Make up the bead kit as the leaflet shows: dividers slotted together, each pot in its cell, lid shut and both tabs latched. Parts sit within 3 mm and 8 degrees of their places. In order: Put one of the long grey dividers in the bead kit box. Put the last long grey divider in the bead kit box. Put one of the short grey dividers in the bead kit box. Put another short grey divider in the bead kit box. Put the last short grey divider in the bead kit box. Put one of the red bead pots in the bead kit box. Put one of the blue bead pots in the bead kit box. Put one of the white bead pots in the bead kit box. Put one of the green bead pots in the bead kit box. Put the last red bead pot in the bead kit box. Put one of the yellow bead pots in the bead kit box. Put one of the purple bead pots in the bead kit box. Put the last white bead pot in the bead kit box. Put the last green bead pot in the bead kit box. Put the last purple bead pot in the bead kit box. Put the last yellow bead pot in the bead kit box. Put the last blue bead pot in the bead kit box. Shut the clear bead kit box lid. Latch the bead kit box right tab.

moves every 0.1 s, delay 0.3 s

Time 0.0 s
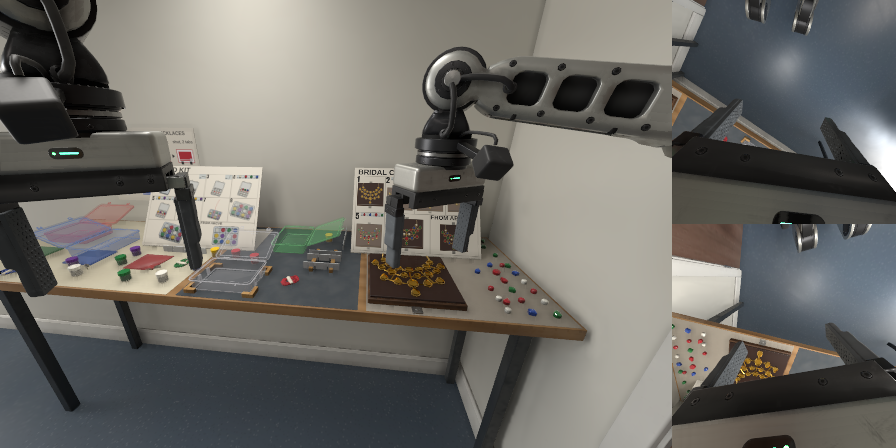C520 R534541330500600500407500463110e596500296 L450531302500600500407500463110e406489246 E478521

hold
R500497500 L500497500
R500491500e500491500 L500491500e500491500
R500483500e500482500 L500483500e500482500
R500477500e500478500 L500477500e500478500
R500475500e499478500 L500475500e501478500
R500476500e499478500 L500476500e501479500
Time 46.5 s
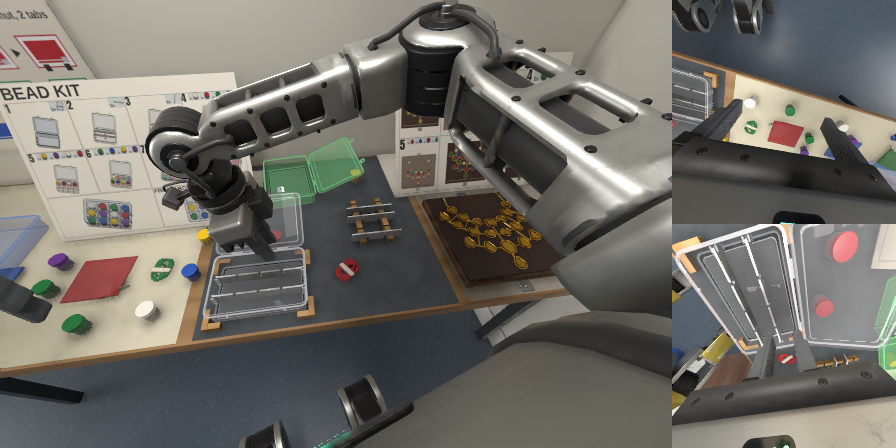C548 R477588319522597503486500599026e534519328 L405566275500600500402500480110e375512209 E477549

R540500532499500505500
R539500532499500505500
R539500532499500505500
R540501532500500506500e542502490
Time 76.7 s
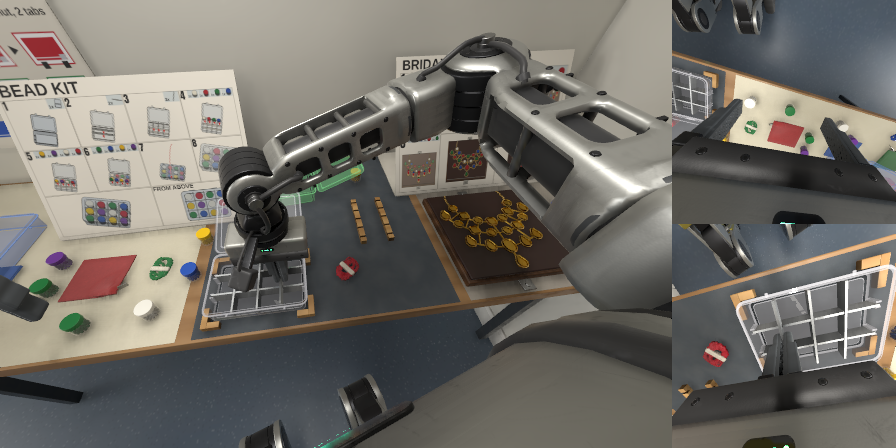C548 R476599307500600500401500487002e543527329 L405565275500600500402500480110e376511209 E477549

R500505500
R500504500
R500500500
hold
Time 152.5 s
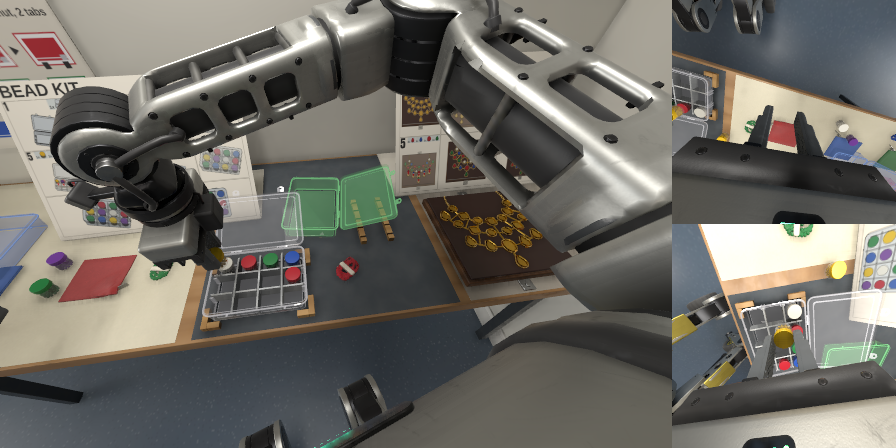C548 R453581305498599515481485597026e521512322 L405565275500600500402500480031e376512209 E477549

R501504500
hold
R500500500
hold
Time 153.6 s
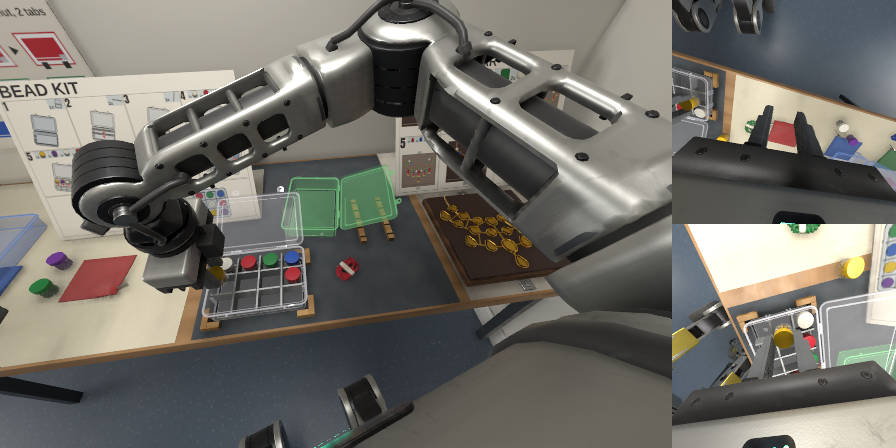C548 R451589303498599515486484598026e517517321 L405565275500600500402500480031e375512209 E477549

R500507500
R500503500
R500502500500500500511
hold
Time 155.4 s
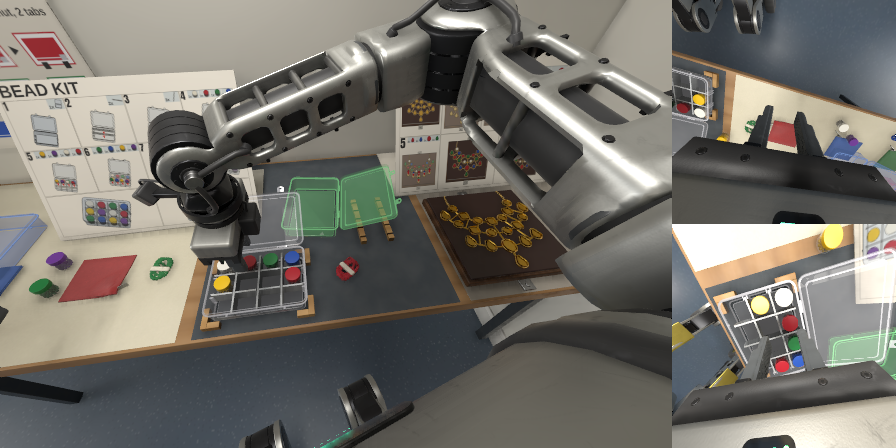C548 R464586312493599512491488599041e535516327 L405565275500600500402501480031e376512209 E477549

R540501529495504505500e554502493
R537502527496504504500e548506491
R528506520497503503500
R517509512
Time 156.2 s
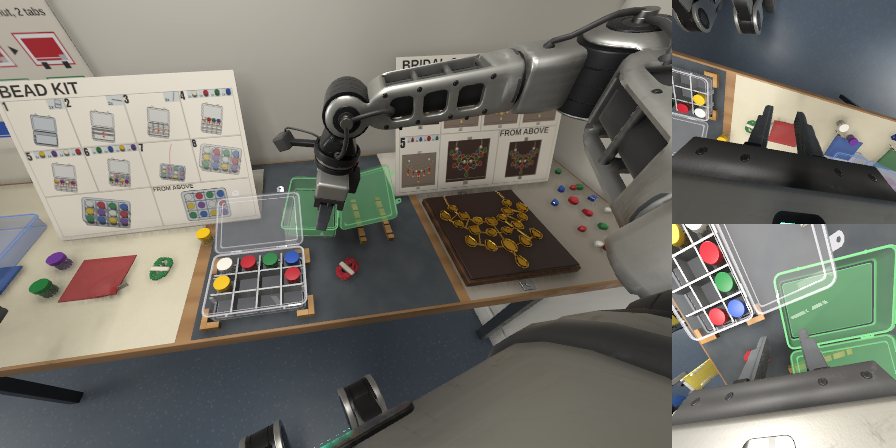C548 R494589334481598501501499600040e575521325 L405565275500600500402500480031e375512209 E477549

hold
R501508500500500501485
R501518499
R501523499
R500523500
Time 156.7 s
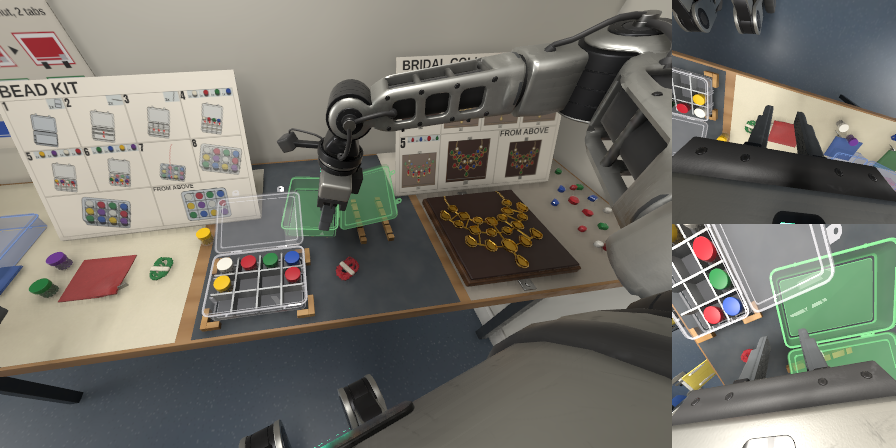C548 R495590335480598501502500600040e576522325 L405565275500600500402500480031e376512209 E477549

R500516500
R500508500
hold
hold
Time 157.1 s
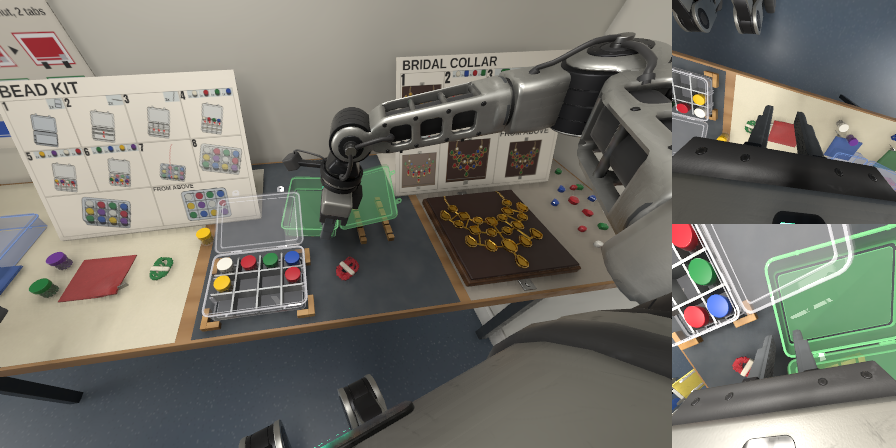C548 R496599334480598500502500600025e576526326 L405565275500600500402500480031e376512209 E477549

R500500500500501500474
hold
hold
hold
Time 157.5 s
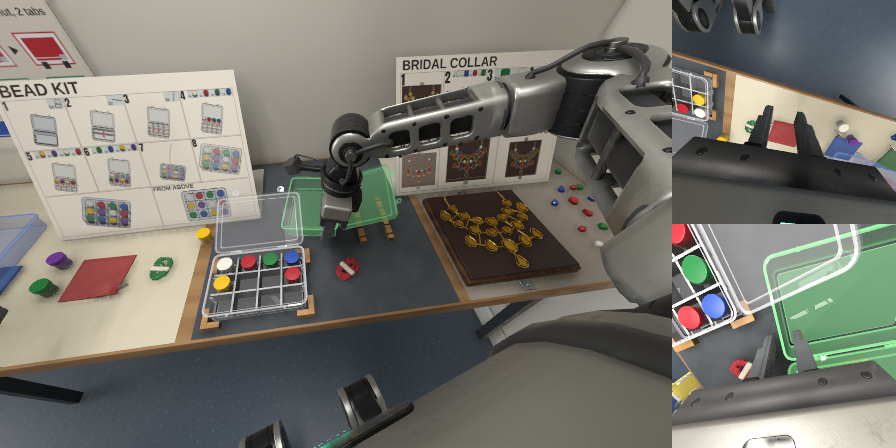C548 R495600335480598501503500600020e575527326 L405565275500600500402500480031e376512209 E477549

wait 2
R500499502501499500500
R500499514501496500500
R500499527500494500500
R499499534500492500500
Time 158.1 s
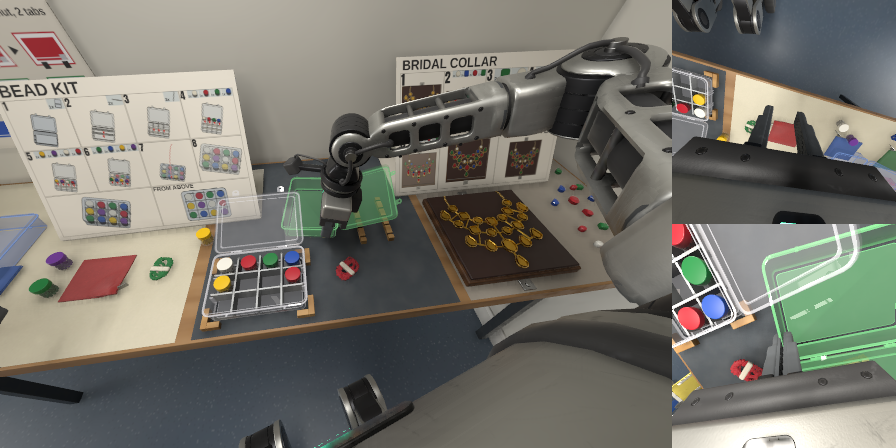C548 R495600335480598501503500600002e575527326 L405565275500600500402500480031e376512209 E477549

R499499536500492500500
R499500531500493500500
R500500522501495500500
R500500511501497500500
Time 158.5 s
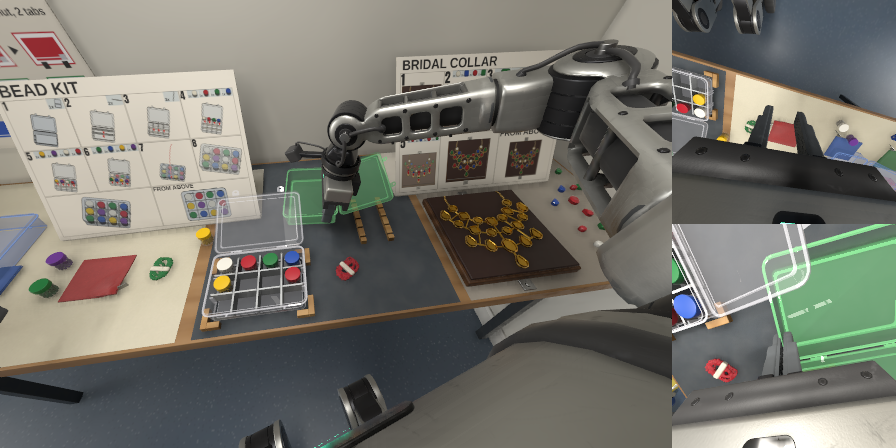C548 R495600348480598498491500600002e572528327 L405565275500600500402500480031e376512209 E477549

R499500504
R499502501
R500503500
hold
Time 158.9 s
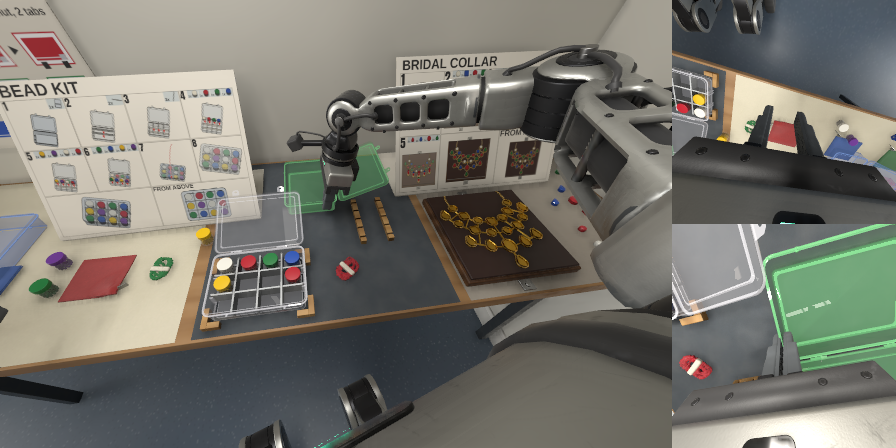C548 R495600354480598497486500599002e570529327 L405565275500600500402500480031e376512209 E477549

hold
R500500500
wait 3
R500500500500500500524 L492505509500496500500
R500498500 L483511519500491500515
R500486500 L476516527500487500500
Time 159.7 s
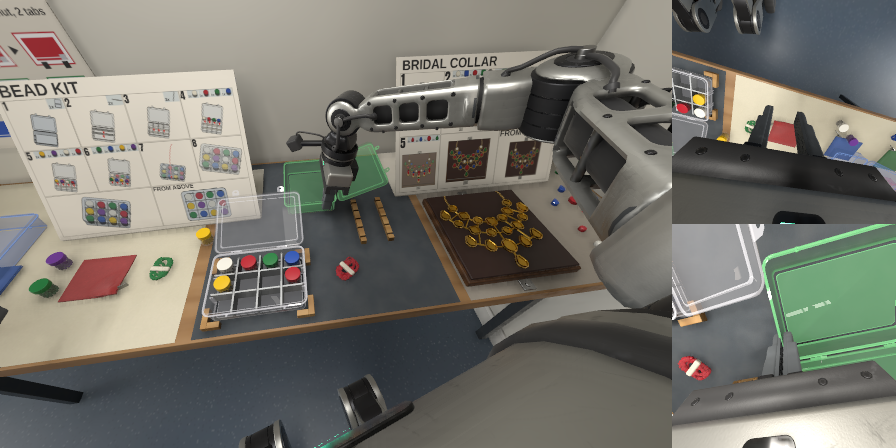C548 R495600355480598497486500599002e570529327 L405565275500600500402500480031e376512209 E477549

R501474499501499500500 L472517532500485500500
R505477497501494500500 L470518534500484500500
R509488495501488499500 L470519535501484501500e504497529
R511492493501484499500 L470519535501484501500
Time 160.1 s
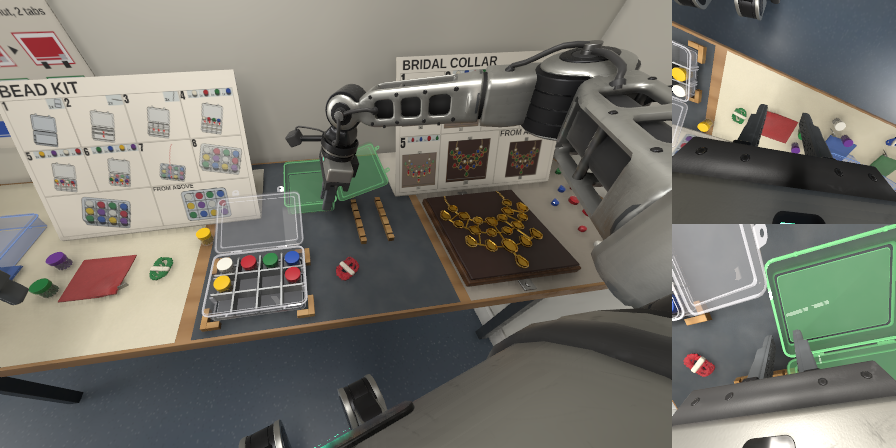C548 R495596355480598498486500599026e570528327 L397570284501600500406501465046e375512214 E477549

R512491492502482499500 L470519534501483500500
R512491492502481499500 L470519534500483500500
R513492492502481499500 L471518534500484501500
R513492492502482499500 L473517532501485501500
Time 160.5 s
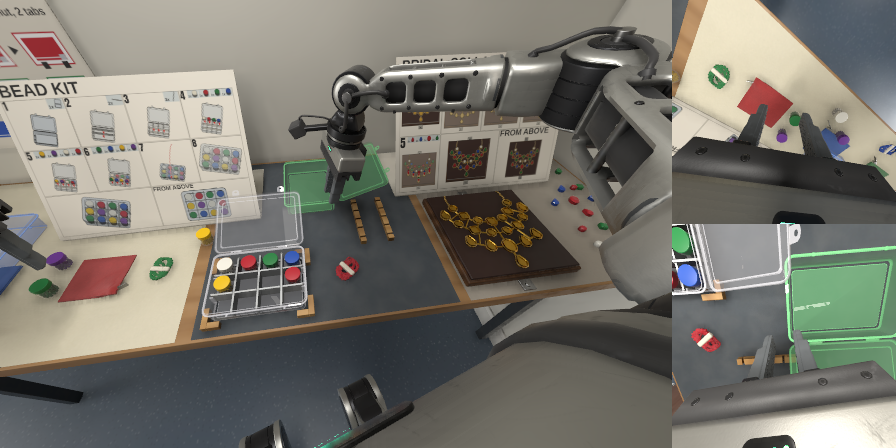C548 R499590352481598496467498594026e574525326 L384579299500600500417500444046e377511227 E477549

R513491492502482499500 L476515527501487500500
R512491492502482499500 L482511520501491500500
R513491492501482499500 L489507514501494501500
R513491492501481499500 L495503507
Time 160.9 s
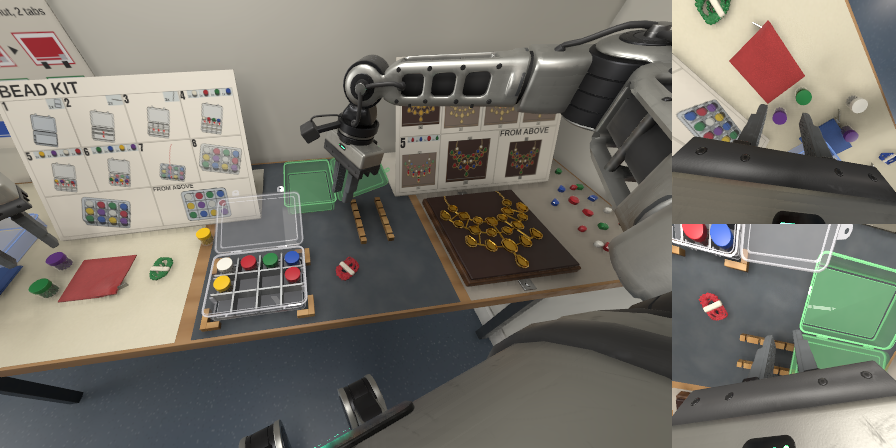C548 R505586348484599495442495581026e579524324 L372587313500600500433500426046e381516242 E477549

R512491492502481499500
R512491492502482499500e509493495
R512491492502482499500
R513492492502482498500
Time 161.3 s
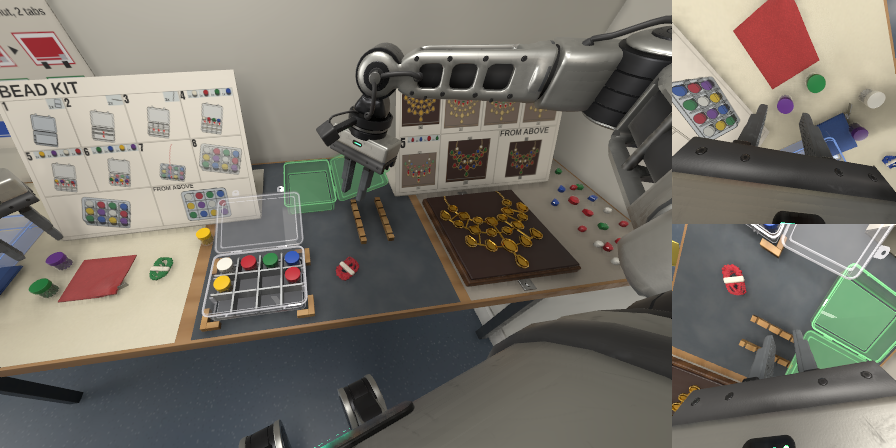C548 R511582344488599493419494558026e584522322 L368589318500600500439500421046e384520249 E477549

R513492493502482498500
R513491492501482499500
R513491492501482499500
R512491493502481499500
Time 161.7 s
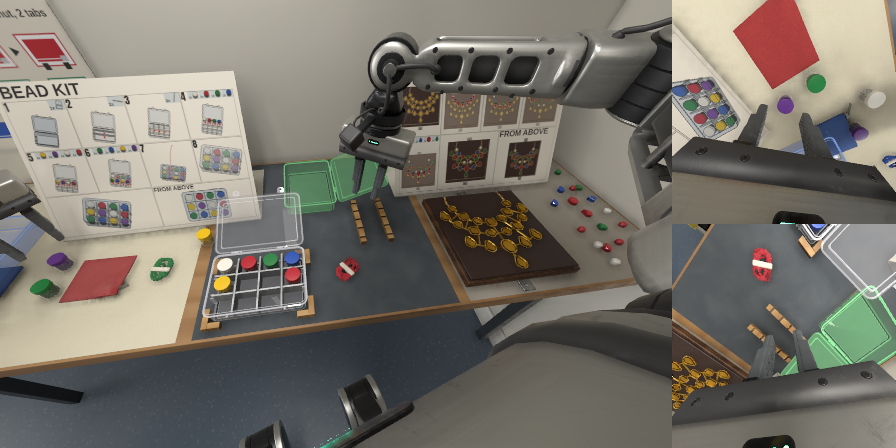C548 R516578341492599494406494533026e589521319 L368590318500600500439500421046e384520249 E477549

R512491493502481499500
R513491492502482499500
R513491492502482499500
R512491493502482499500
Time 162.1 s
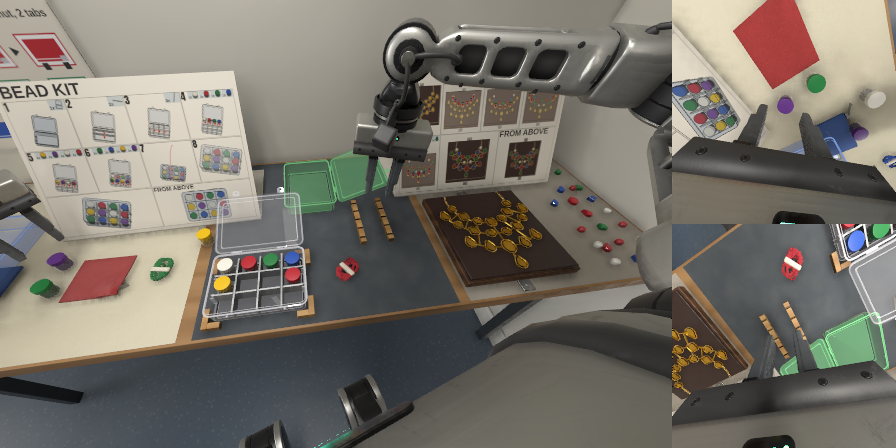C548 R521575338494600494400494508026e592520317 L368590318500600500439500421046e384520249 E477549

R512491493502482499500
R512491493502481499500
R512491492501481499500
R512492493501482499500
